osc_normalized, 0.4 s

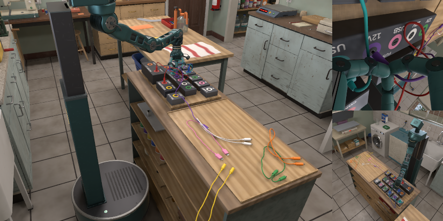R 538 116 975, -29 -67 -68, -29 -62 73, 1, tips 0 -5 132, 9 5 136, -9 5 136. Base. Camera -180 -1329 1717, 34 77 -54, 92 -40 1

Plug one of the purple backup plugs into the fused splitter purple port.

[0.010, 0.001, -0.085, 0.000, 0.000, 0.000, 1.00, 0.000, 0.000, 0.000, 0.000, 0.000, 0.000, 0.000, 0.000, 0.000, 0.000, 0.000, 0.000]
